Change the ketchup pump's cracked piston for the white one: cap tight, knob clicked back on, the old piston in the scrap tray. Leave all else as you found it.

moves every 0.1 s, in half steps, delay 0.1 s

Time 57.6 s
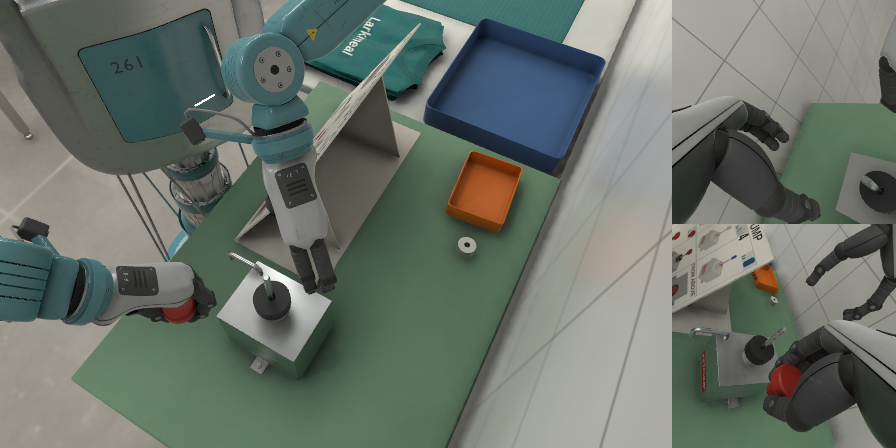C558 R449648308501600500596499528012t516532623i524561625m506559624e371630326 L486634322500600500460500592071t515496625i521410626m504410625e525572401

R449586472499522502500 L438574507500502500500
R472598482500520500500 L464586503500502500500e477536469
R487606493500518500500 L485592500
R496610499499516502500 L498576501
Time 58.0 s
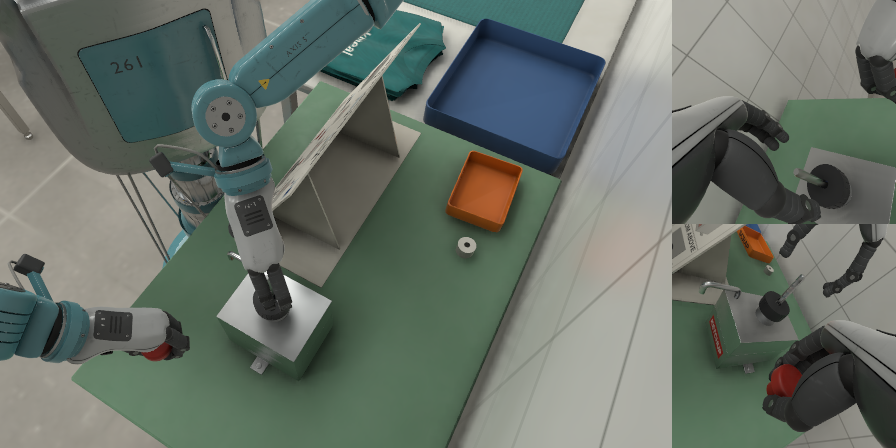C558 R440667303500600500599500513012t516532623i524561625m506558624e358638331 L475651323500600500461500592071t515496625i521410626m504410625e519578393

R498610499499518502500 L499552502
R500608500500518500500 L500524500
R499604502500516500500 L500508500
R502586501498512499500
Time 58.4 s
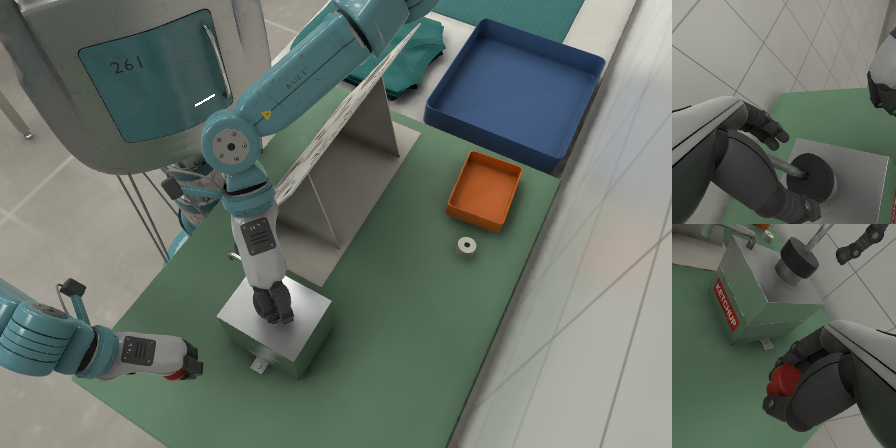C558 R439690303499600501600501500012t516532623i524561625m506558624e356647337 L475660323500600500462500592071t515496625i521410626m504410625e519585390

R500564500498508499500
R500542500
R500528500500502500500t503524491i497484494m500490495 L500500500
R500514500t501508498i499494499m500496499
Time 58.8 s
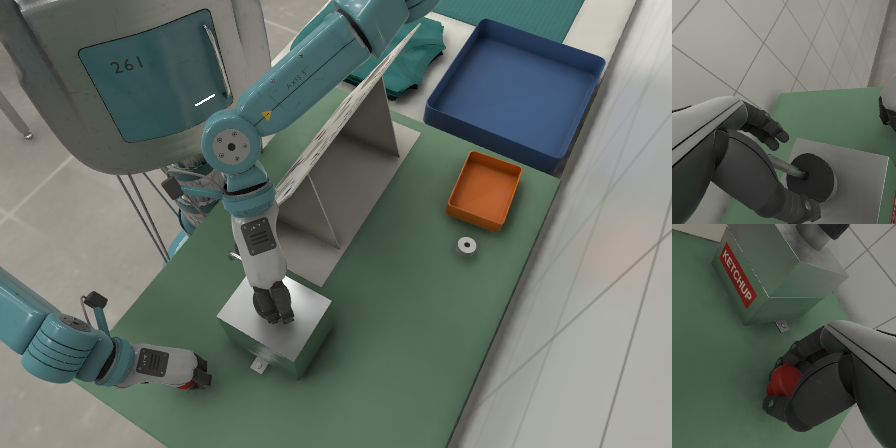C558 R439703303500600500600500496012t516532623i524561625m506558624e357651342 L475660323500600500462500592071t515496625i521410626m504410625e519585390

R500506500t500499500i500501500m500501500
Rt500499500i500501500
Rt500499500i500501500m500502500
Rt500499500i500502500m500502500
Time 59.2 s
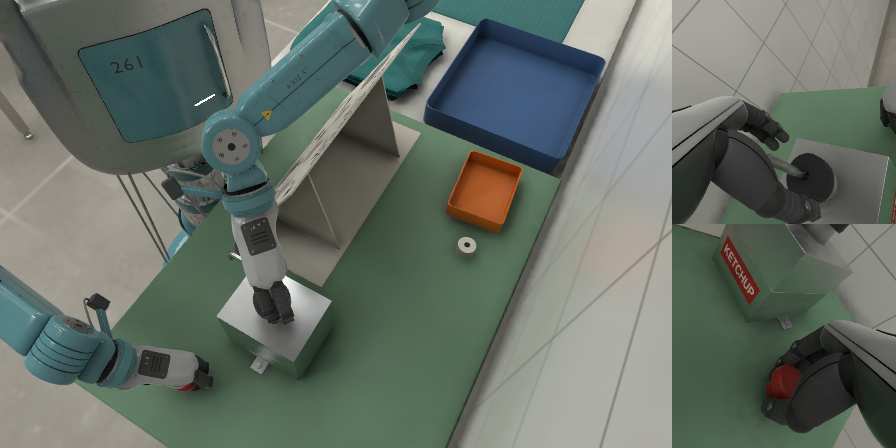C558 R439704303500600500600500495017t516529623i524563625m506560624e357652342 L475660323500600500462500592071t515496625i521410626m504410625e519585390

Rt500495500i500506500m500508500
Rt500487501i500514500m500514501
Rt500483501i500521500m500518501
Ri499522499m500515501
